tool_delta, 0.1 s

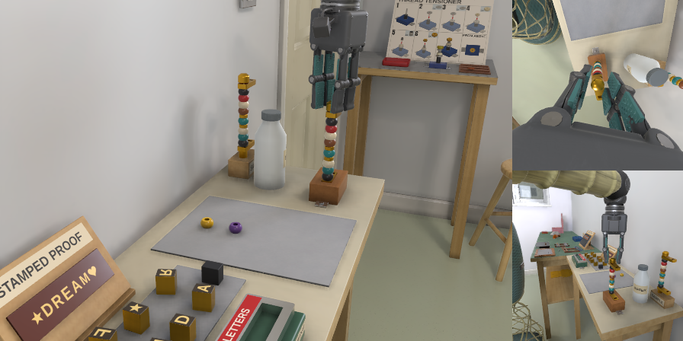R 135 216 901, 0 100 -1, -69 0 72, 30. Camera 399, 1 36 93, 100 -2 0

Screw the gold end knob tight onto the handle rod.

R499500500500500462499
